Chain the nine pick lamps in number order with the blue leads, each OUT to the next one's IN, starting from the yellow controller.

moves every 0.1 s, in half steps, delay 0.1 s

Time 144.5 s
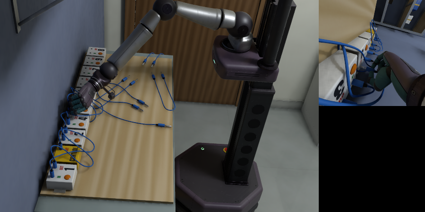C538 R427753562412543479520493402001t517534606i518557608m507545564r490542557l478541552e521673640

Rt504526482i506475480
hold
R503512503
hold
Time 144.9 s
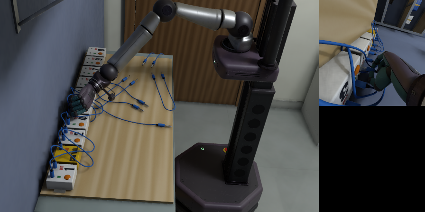C538 R427755562412543478521493402001t516535606i518557608m507545563r490543556l478541551e521675639

hold
hold
hold
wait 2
R501500501
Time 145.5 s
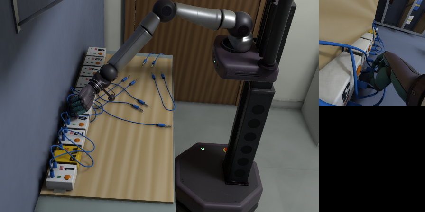C538 R427755562412543479521493402001t516535606i518557608m507545563r490543556l478541551e521675639

R501498501t504522486i505479484m500500501r500499501l501500501
Rt502510495i502492494m500499506r500498504l501498505
R501496501t501498501i499505499m500499509r500499506l501497506
R502488504503500500500t501494502i499507500m500501507r500498508l501498506
R502480504507500501500t501493502i499508500m500500506l500500504
R500472503510500501500i499506500m500500502l500501503
